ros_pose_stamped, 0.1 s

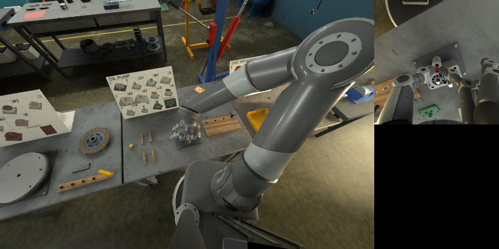R 322 199 87, 0 0 -100, 5 100 0, 8, tips 0 -16 176, 30 108 170, 0 15 178, -30 108 170. Base. Head 8 60. Camera 6 166 791, 50 7 -87, 14 -99 0
pose: {position: {x: 0.3217, y: 0.1990, z: 0.0873}, orientation: {x: -0.025, y: -1.000, z: 0.000, w: 0.002}}
gripper: {position: 0.0077}
thumb: {thumb_x: 0.0000, thumb_y: -0.0161, thumb_z: 0.1758}
index: {index_x: 0.0303, index_y: 0.1083, index_z: 0.1696}
middle: {middle_x: 0.0000, middle_y: 0.0149, middle_z: 0.1778}
ring: {ring_x: -0.0303, ring_y: 0.1081, ring_z: 0.1697}
base: {forward: 0.0000, left: 0.0000, turn_left: 0.000}
head: {pan: 0.139, tilt: 1.047}

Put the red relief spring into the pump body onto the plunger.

pose: {position: {x: 0.3217, y: 0.1991, z: 0.0828}, orientation: {x: -0.024, y: -1.000, z: 0.000, w: 0.002}}
gripper: {position: 0.0000}
thumb: {thumb_x: 0.0000, thumb_y: -0.0138, thumb_z: 0.1750}
index: {index_x: 0.0303, index_y: 0.1082, index_z: 0.1696}
middle: {middle_x: 0.0000, middle_y: 0.0097, middle_z: 0.1758}
ring: {ring_x: -0.0303, ring_y: 0.1080, ring_z: 0.1698}
base: {forward: 0.0001, left: 0.0000, turn_left: 0.000}
head: {pan: 0.139, tilt: 1.045}
